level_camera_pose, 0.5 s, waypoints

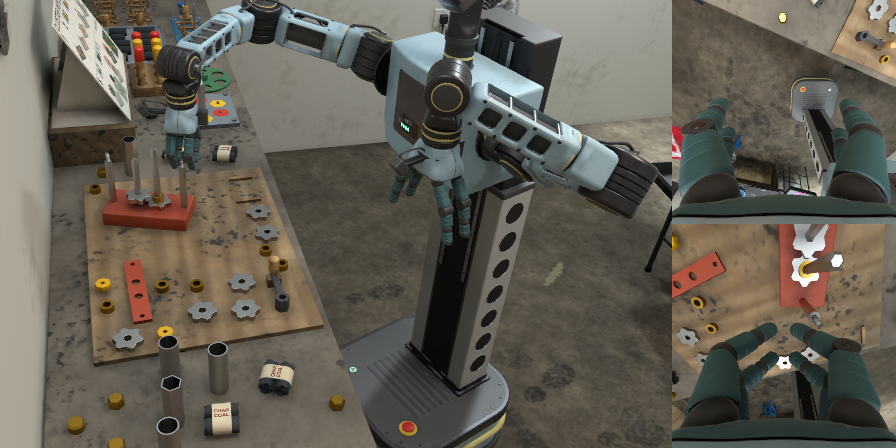R -272 852 1369, -1 100 0, 5 0 100, 12, tips 19 -14 130, 19 14 130, -19 13 130, -19 -14 130. L 191 687 984, 0 100 0, -58 0 81, 112, tips 19 66 131, 19 -66 131, -19 -66 131, -19 66 131. Base. Camera 1051, 4 59 81, 100 -6 0
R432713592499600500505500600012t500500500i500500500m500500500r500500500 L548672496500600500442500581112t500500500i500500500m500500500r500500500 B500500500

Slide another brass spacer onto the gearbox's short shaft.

R474743576500600500505500600018t500498501i500503501m500504501r500497501
